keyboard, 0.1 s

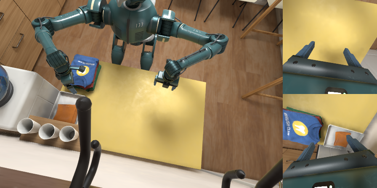R -322 801 333, -1 100 -8, 31 -7 -95, 104. L 182 837 342, 0 100 0, 96 0 -28, 96. Base. Camera 1796, 6 94 33, 100 -6 0

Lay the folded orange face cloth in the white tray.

R> d9 r5 w10 i1 q3 z4 L> r4 w4 z5
